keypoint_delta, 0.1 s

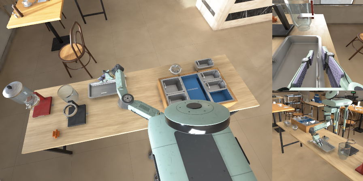R -430 1122 750, -84 53 -14, -17 0 99, 24. Base. Camera 1194, -6 87 49, 100 7 0

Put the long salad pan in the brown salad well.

R500501500496500524504500477
